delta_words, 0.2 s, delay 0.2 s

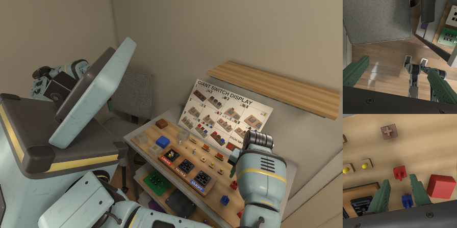R 292 576 351, 0 100 0, 74 0 -68, 37. L -362 536 772, 0 100 0, 74 0 -67, 110. Base. Camera 658, 3 60 80, 100 -5 0

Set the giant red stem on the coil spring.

R right 1 down 7 away 1 B500500500
